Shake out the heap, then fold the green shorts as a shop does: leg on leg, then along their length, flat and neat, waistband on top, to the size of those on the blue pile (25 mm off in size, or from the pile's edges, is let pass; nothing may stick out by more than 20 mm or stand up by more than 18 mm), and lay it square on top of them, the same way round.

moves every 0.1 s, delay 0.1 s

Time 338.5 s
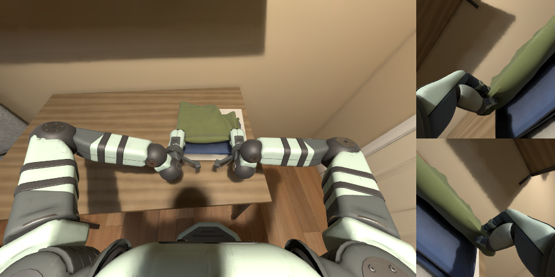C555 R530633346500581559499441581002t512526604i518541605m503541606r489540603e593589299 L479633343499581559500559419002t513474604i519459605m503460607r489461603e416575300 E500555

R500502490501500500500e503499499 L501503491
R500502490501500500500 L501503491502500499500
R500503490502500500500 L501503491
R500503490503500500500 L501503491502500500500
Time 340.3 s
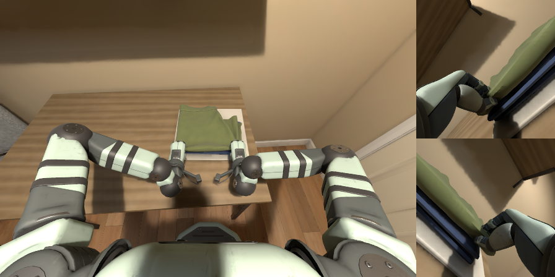C555 R531637337500577564500436577002t512526604i518541605m503541606r489540603e594593298 L479637335500577564500564423002t513474604i519459605m503460607r489461603e421578303 E500555

hold
R500500498
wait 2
Rt504532485r500499500 Lt503467485i496520489r501501500
R500499498t503522492i499492496m500498497r499507501 Lt502477492i498509496m500502497r499493501
Rt501499500i500514502m500517500r498521501 Lt500500499i500487501m499481501r499480502
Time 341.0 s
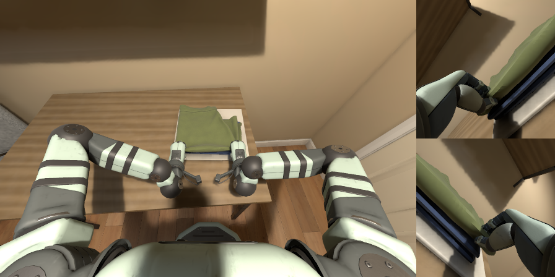C555 R531637337499577564500436577002t512526604i518542605m503541607r489540603e594593297 L479638335499577564500564423003t513474604i518459605m503459607r489460603e421578303 E500555

Rt500481501i500529501m500529501r500527500 Lt499518500i500473501m500472499r500471500
Rt500477500i499527499m501523499r500522499 Lt499523500i499475499m501474498r500476499
Rt500481499r502510499 Lt500520500i499481498r502489498
Rt500493499m500506498r501507499 Lt500507500i499491499r501493498
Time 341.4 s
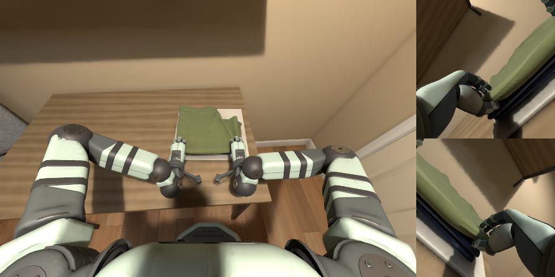C555 R531637337499577564500436577045t513510605i518569606m503568606r488567603e594593298 L479638335499577564500564423045t512490605i518434606m503432606r488432603e421578303 E500555

Li500496500m500498500
Ri499500500
Ri500499500m500501500 Lt500499500r500499500
hold
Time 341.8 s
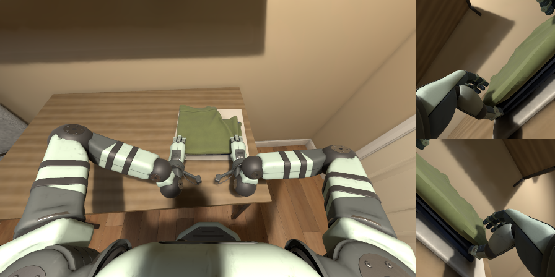C555 R531637337499577564500436577053t512506604i517572605m503572605r489572602e594593297 L479638335499577564500564423053t512494605i517428605m503428605r489427602e421578303 E500555

L501499498
R500498498
L500499498
R500499498
hold
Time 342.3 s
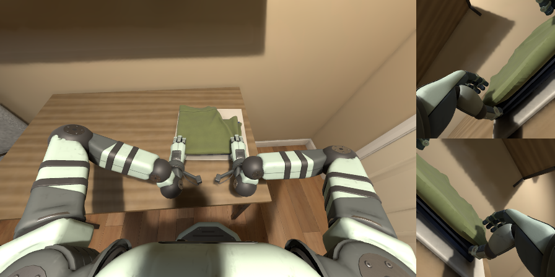C555 R531637336499577564500436577053t512506604i518572605m503572605r489572602e594594297 L479637334499577564500564423053t512494605i517428605m503428605r489427602e420578303 E500555

R500499498 L500499498
R500498498
hold
R499499498 L500499498
R499499498
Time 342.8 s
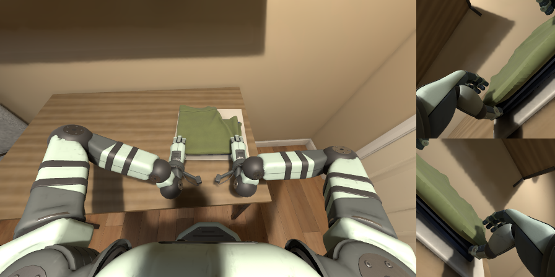C555 R531636336499577564500436577053t512506604i518572605m503572605r489572602e594594297 L479637334499577564500564423053t512494605i517428605m503428605r489427602e420578303 E500555

hold
L500498499
R500498498 L500498498
hold
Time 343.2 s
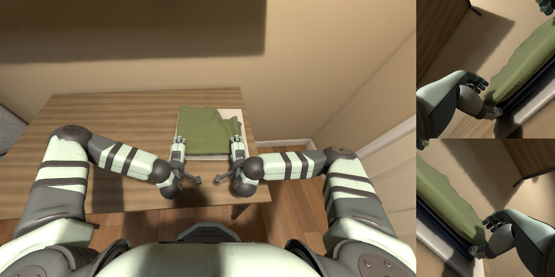C555 R531636336499577564500436577053t512506604i518572605m503572605r489572602e594594297 L479637334499577564500564423053t512494605i517428605m503428605r489427602e420578302 E500555

hold
hold
R500499498 L500499499
hold
hold
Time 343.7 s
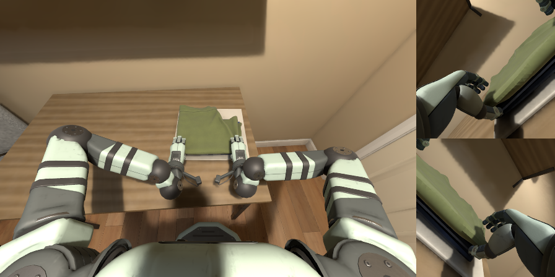C555 R531636335499577564500436577053t512506604i518572605m503572605r489572602e595594297 L479637333499577564500564423053t512494605i517428605m503428605r489427602e420579302 E500555

hold
R500499495497500500500 L500498495497500500500
R500497490494500500500 L500496490494500500500
R501494487491500500500 L500494488491500499500
R501492487488500500500 L500492488488500499500
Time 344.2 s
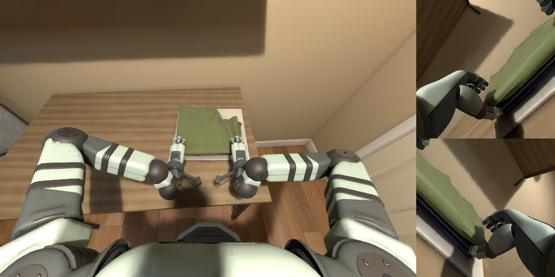C555 R531635333500581559500441581053t512506604i518572605m503572605r489572602e599597292 L479636331499581559500559419053t512494605i517428605m503428605r489427602e414581299 E500555

R500490489487500500500 L500490490487500500500
R499489492488499500500 L500490494488500500500
R499489495488499499500 L499489497489501500500
R501488498489499499500 L498488498489501500500
